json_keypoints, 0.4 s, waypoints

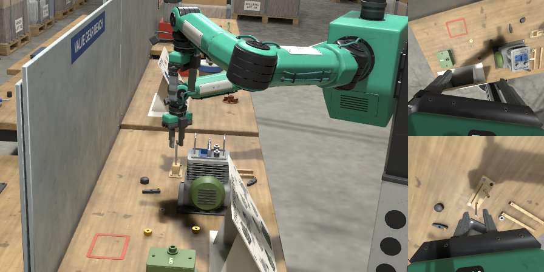R 714 -38 127, 0 0 -100, -45 -90 0, 31. L 500 385 464, 1 -1 -100, 0 -100 1, 110. Base. Camera -214 1908 933, 36 -87 -34, -91 -41 6
{"right": {"points": [714.0, -37.1, 246.8, 725.3, -14.7, 126.7, 702.5, -60.5, 126.9]}, "left": {"points": [498.9, 385.4, 584.2, 499.9, 319.8, 464.5, 499.9, 449.8, 463.8]}, "base": [0.0, 0.0, 0.000]}

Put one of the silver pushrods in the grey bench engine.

{"right": {"points": [713.8, -37.7, 235.8, 725.6, -15.3, 115.7, 702.7, -61.1, 115.8]}, "left": {"points": [498.9, 385.4, 584.2, 499.8, 319.9, 464.5, 499.8, 449.9, 463.9]}}
